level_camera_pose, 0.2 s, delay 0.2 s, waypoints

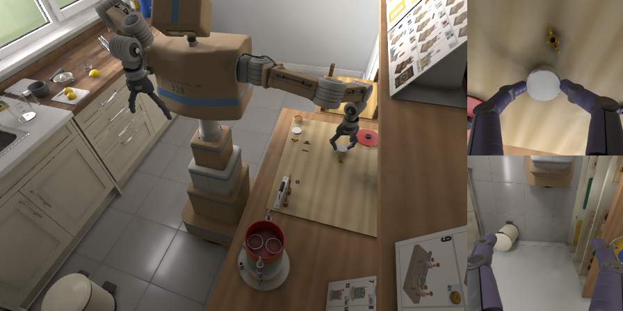R -334 565 734, 0 100 0, 95 0 -32, 126, tips 0 -74 146, 0 74 147. L 438 911 846, 0 100 0, -100 0 0, 41, tips 0 27 145, 0 -31 146. Base. Camera 957, -5 74 67, 100 7 0
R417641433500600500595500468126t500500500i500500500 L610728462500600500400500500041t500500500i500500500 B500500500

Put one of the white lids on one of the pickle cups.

R417641434500600500595500468126 L610728461500600500400500501051t500505500i500496500 B499500500
